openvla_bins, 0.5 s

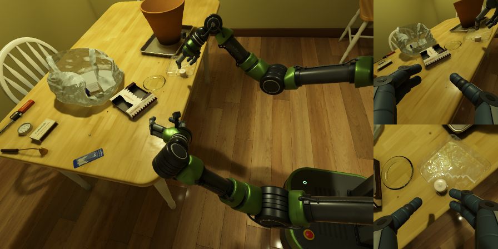R -8 -293 1032, -27 34 90, 76 -50 42, 46, tips 0 -33 145, 12 31 146, -12 31 146. L -83 -11 758, -47 -42 78, 88 -13 46, 48, tips 0 33 145, 12 -32 147, -12 -32 147. Camera 1473, -13 -61 -78

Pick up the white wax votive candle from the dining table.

127 132 155 128 128 128 94 128 128 128 128 128 128 128 128 128 128 128 128 128 128 128 98 128 128 128 128 128 128 128 128 128
